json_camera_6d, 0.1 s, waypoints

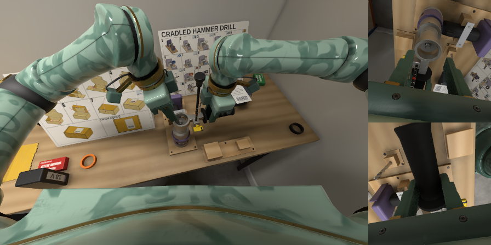R 89 -29 453, -4 51 86, 23 84 -49, 34. L -38 -37 385, 26 45 86, -22 -84 50, 47. Base. Camera 551, 0 -51 -86
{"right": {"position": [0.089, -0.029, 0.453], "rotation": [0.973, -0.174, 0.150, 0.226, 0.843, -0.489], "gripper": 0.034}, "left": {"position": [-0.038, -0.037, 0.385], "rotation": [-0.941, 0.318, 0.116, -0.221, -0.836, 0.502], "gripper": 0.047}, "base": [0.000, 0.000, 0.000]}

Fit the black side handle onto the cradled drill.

{"right": {"position": [0.089, -0.025, 0.458], "rotation": [0.973, -0.175, 0.149, 0.226, 0.846, -0.482], "gripper": 0.024}, "left": {"position": [-0.038, -0.037, 0.385], "rotation": [-0.940, 0.321, 0.113, -0.225, -0.835, 0.502], "gripper": 0.047}, "base": [0.000, -0.001, 0.001]}
